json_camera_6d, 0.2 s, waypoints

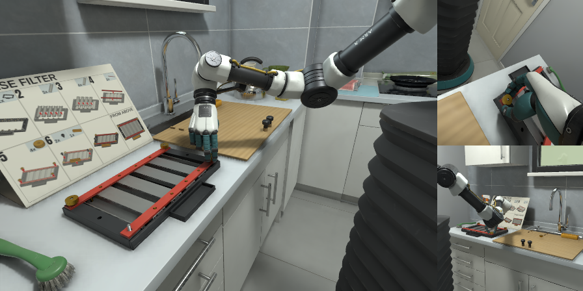R -20 23 687, 2 91 42, -1 42 -91, 27, tips 15 26 124, 24 68 125, 7 68 126, -10 40 66, -21 39 60. Base. Camera 359, -2 -90 -43
{"arm": {"position": [-0.020, 0.023, 0.687], "rotation": [1.000, -0.014, -0.021, -0.013, 0.423, -0.906], "gripper": 0.027, "thumb": [0.015, 0.026, 0.124], "index": [0.024, 0.068, 0.125], "middle": [0.007, 0.068, 0.126], "ring": [-0.010, 0.040, 0.066], "little": [-0.021, 0.039, 0.060]}, "base": [0.000, 0.000, 0.000]}

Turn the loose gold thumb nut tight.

{"arm": {"position": [-0.020, 0.023, 0.687], "rotation": [1.000, -0.012, -0.024, -0.016, 0.419, -0.908], "gripper": 0.027, "thumb": [0.015, 0.026, 0.124], "index": [0.024, 0.067, 0.126], "middle": [0.007, 0.068, 0.126], "ring": [-0.010, 0.040, 0.066], "little": [-0.021, 0.039, 0.059]}, "base": [0.000, 0.000, 0.000]}
